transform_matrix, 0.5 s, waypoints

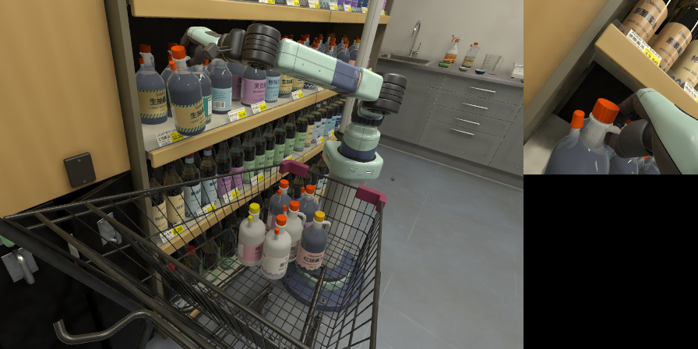R 315 -662 1159, -45 -54 -71, -46 -55 70, 0, tips 13 45 123, 21 51 124, 5 58 123, -12 52 121, -28 55 109. Camera 1114 -529 1311, -85 10 -51, 6 99 9
matrix: 0.764 -0.458 -0.454 0.315 -0.645 -0.545 -0.536 -0.662 -0.002 0.702 -0.712 1.159; gripper: 0.000; thumb: 0.013 0.045 0.123; index: 0.021 0.051 0.124; middle: 0.005 0.058 0.123; ring: -0.012 0.052 0.121; little: -0.028 0.055 0.109

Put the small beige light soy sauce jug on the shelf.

matrix: 0.763 -0.475 -0.439 0.253 -0.647 -0.556 -0.522 -0.737 0.004 0.682 -0.732 1.161; thumb: 0.020 0.069 0.111; index: 0.020 0.038 0.118; middle: 0.005 0.055 0.122; ring: -0.012 0.050 0.120; little: -0.027 0.055 0.109
